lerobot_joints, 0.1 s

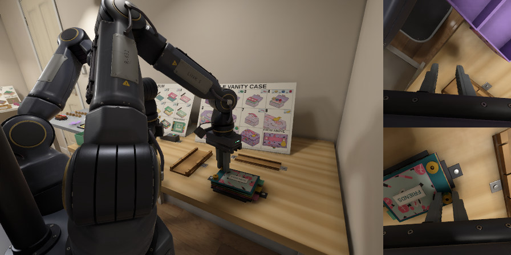R joints -53 58 -75 112 48 51 157, 420 -208 42, 0 0 -100, 31 95 0, 16. L joints -5 43 48 118 -51 62 -148, 304 -7 85, 0 0 -100, 82 57 0, 30. Torso joints 465. Base. Camera -58 -430 369, 77 54 -33, 55 -83 -7
{"right_j1.pos": -52.6, "right_j2.pos": 58.3, "right_j3.pos": -74.6, "right_j4.pos": 112.5, "right_j5.pos": 47.8, "right_j6.pos": 51.3, "right_j7.pos": 156.8, "right_grip.pos": 14, "left_j1.pos": -5.4, "left_j2.pos": 42.6, "left_j3.pos": 48.2, "left_j4.pos": 118.5, "left_j5.pos": -51.1, "left_j6.pos": 61.8, "left_j7.pos": -148.4, "left_grip.pos": 27, "t1.pos": 464.9, "forward.pos": 0.0, "left.pos": 0.0, "turn_left.pos": 0.0}

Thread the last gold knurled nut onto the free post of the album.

{"right_j1.pos": -52.6, "right_j2.pos": 58.3, "right_j3.pos": -74.5, "right_j4.pos": 112.5, "right_j5.pos": 47.9, "right_j6.pos": 51.3, "right_j7.pos": 156.7, "right_grip.pos": 28, "left_j1.pos": -5.4, "left_j2.pos": 42.6, "left_j3.pos": 48.2, "left_j4.pos": 118.5, "left_j5.pos": -51.1, "left_j6.pos": 61.8, "left_j7.pos": -148.4, "left_grip.pos": 27, "t1.pos": 464.9, "forward.pos": 0.0, "left.pos": 0.0, "turn_left.pos": 0.0}
